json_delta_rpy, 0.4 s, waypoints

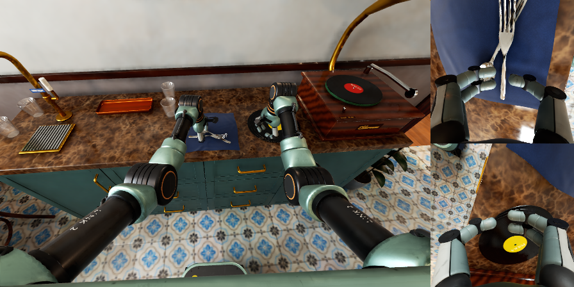R 652 -243 973, 11 4 -99, 85 51 11, 17, tips 0 -18 129, 12 17 131, -12 16 130. L 693 29 937, 27 -15 -95, -96 8 -28, 19, tips 0 18 129, 12 -18 131, -12 -17 131. Base. Camera 131 -4 1559, 62 -2 -78, -4 -100 0

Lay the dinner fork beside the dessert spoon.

{"right": {"position": {"x": 0.4, "y": 0.1, "z": -0.2}, "rotation": {"roll": 0.1, "pitch": 0.1, "yaw": -0.2}, "index": {"index_x": 0.0, "index_y": 0.1, "index_z": -0.1}, "middle": {"middle_x": 0.0, "middle_y": 0.1, "middle_z": -0.1}}, "left": {"position": {"x": 5.0, "y": -10.8, "z": -25.9}, "rotation": {"roll": 0.0, "pitch": -0.8, "yaw": -0.5}, "thumb": {"thumb_x": 0.0, "thumb_y": 0.2, "thumb_z": 0.1}, "index": {"index_x": 0.0, "index_y": 0.8, "index_z": -0.1}, "middle": {"middle_x": 0.0, "middle_y": 0.8, "middle_z": -0.1}}, "base": {"forward": 0.2, "left": -0.2, "turn_left": 0.0}}
